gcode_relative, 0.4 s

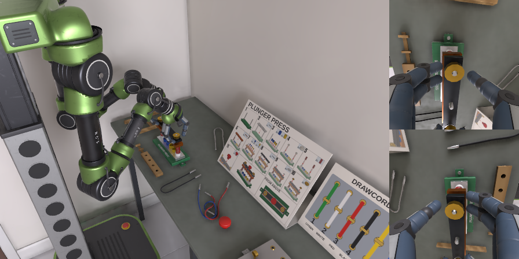R 404 -98 915, 13 1 -99, -99 -4 -13, 39, tips 0 -29 146, 12 27 146, -12 26 147. L 404 61 915, 14 0 -99, 99 -3 14, 39, tips 0 30 146, 12 -26 147, -12 -26 146. Base. Camera -42 -1072 1679, 39 72 -57, 87 -50 -4

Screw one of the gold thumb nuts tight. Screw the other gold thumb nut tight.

T1 G91 G1 X0.4 Y2.0 Z2.5 A0.5 B0.9 C0.8 S37.9
T2 G91 G1 X0.6 Y1.4 Z2.7 A-0.7 B0.7 C3.7 S37.0
M100 (base) -0.2 0.1 0.0
